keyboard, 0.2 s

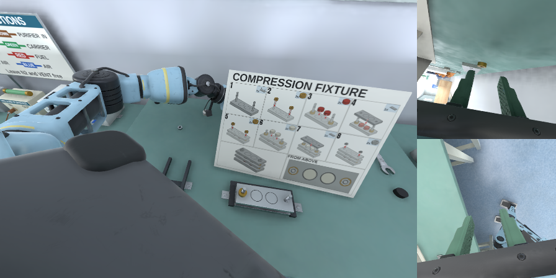R 427 300 -137, 2 100 0, -16 1 -99, 41. L 153 422 525, 84 54 7, -9 0 100, 37. Base. Head 39 50. Camera 471, 0 76 65, 100 0 0

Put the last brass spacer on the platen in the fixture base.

L> d30 f4 s1
